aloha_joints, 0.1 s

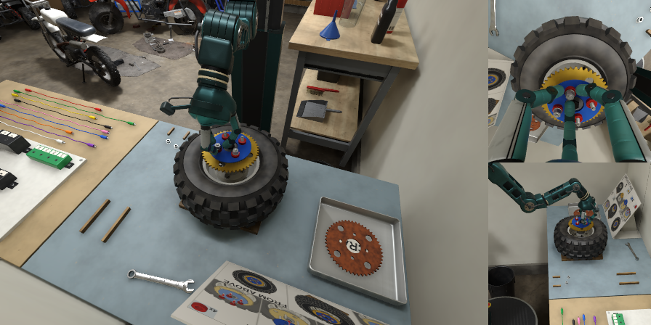R joints -5 28 83 -8 -72 -169, 596 30 218, 0 0 -100, -99 12 0, 23, tips 0 -19 152, 18 10 153, -17 10 153. Torso joints 835. Base. Camera 961 175 615, -63 -13 -77, -22 98 1
[-0.084, 0.492, 1.456, -0.133, -1.265, -2.943, 0.16, 0.000, -0.019, 0.152, 0.018, 0.010, 0.153, -0.017, 0.010, 0.153, 0.835, 0.000, 0.000, 0.000]

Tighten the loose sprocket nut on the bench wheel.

[-0.088, 0.491, 1.460, -0.144, -1.269, -2.928, 0.09, 0.000, -0.015, 0.153, 0.013, 0.007, 0.153, -0.012, 0.007, 0.153, 0.835, 0.000, 0.000, 0.000]
